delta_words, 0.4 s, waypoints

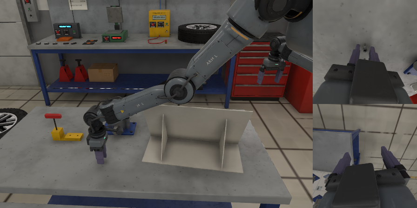R 604 499 1200, -3 100 9, 98 1 17, 94. L -246 667 781, 0 100 0, 7 0 100, 30. Base. Camera 1554, -1 47 89, 100 2 0

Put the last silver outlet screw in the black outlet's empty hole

R down 1 L right 0 tipaway 0 close 30 B500500500
